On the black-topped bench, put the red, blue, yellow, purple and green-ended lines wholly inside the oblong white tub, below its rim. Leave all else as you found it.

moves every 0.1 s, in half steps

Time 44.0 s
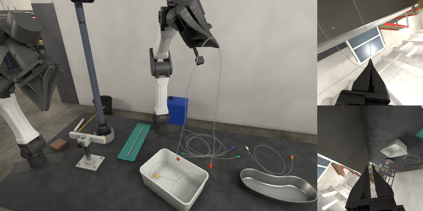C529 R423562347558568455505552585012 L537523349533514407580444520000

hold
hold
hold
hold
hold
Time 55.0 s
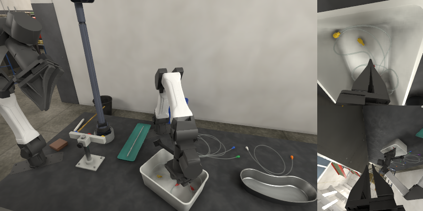C529 R423561347558568455505552585012 L514646363498600504584499555000

hold
hold
L514472484493496497500
L526454468493486497500
L542430444493476497500
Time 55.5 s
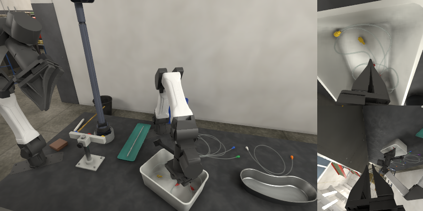C529 R423561347558568455505552585012 L515644361499600502583500556000

L558410423493466497500
L567414414493458497500
L567430423496452500500
L561442427493446501500
L557446416481442502500
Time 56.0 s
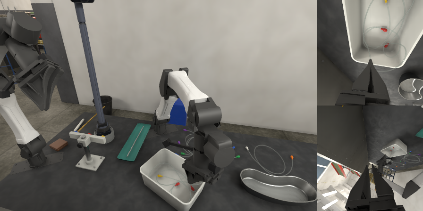C529 R423561347558568455505552585012 L528627341503599487568507573000

L550446402468440503500
L544448392456440504500
L529458390453444507500
L512470389454450509500
L476484409467462513500
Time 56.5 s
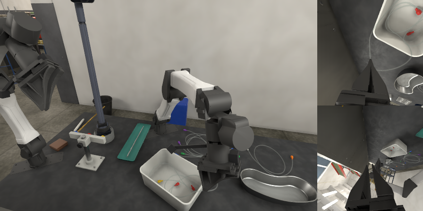C529 R423561347558568455505552585012 L534616325510593465544527586000

L438494438482474516500
L403510477500486518500
L375520508517496519500
L373526540530502516500
L388530574539502516500
